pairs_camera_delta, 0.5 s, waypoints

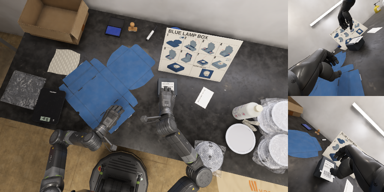R 97 0 933, 3 -15 99, 8 -98 -15, 35, tips 15 22 124, 21 72 125, 4 72 125, -12 72 122, -27 75 109. L -133 99 981, 27 -21 94, -47 82 32, 24, tips 15 -27 124, 21 -66 125, 4 -67 125, -12 -67 121, -28 -68 109. Base. Camera 1113, 0 -23 -97

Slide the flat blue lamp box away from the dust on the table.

R: position x=-3 y=+2 z=-4 rotation rx=+0.1 ry=+0.2 rz=+0.0 grip=-1 thumb thumb_x=+0 thumb_y=+0 thumb_z=+0 index index_x=-1 index_y=+0 index_z=+0 middle middle_x=+0 middle_y=+1 middle_z=+0 ring ring_x=+0 ring_y=+0 ring_z=+0 little little_x=+0 little_y=+0 little_z=+0 | L: position x=-3 y=+2 z=-3 rotation rx=+0.1 ry=+0.2 rz=+0.0 grip=-1 thumb thumb_x=+0 thumb_y=+0 thumb_z=+0 index index_x=+0 index_y=+0 index_z=+0 little little_x=+0 little_y=+0 little_z=+0 | base forward=+13 left=+19 turn_left=-0.3
